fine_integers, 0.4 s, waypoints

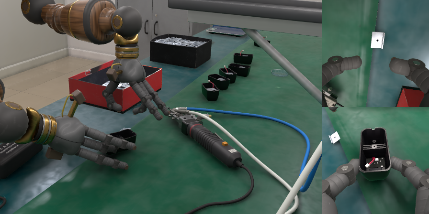R 671 -34 37, 34 83 -44, 93 -38 0, 34, tips 0 -27 145, 23 78 145, 0 25 146, -23 78 145. L 625 107 45, 7 -11 -99, -99 -11 -6, 34, tips 0 27 129, 23 -102 129, 0 -24 130, -23 -103 129. Camera 1151 -625 447, -46 80 -39, 86 51 3
67081,-3352,3729,-18778,-12605,-11682,3366,0,-2676,14453,2303,7821,14488,0,2460,14617,-2303,7782,14524,62522,10726,4544,23025,-20774,1992,3351,0,2685,12877,2303,-10245,12938,0,-2435,13039,-2303,-10258,12924

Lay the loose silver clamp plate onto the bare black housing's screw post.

67077,-3353,3755,-18772,-12606,-11688,1900,0,-1397,14083,2303,7813,14442,0,579,14022,-2303,7773,14530,62683,9896,2391,22832,-21036,2215,3380,0,2628,12913,2303,-10183,12969,0,-2465,13050,-2303,-10264,12947
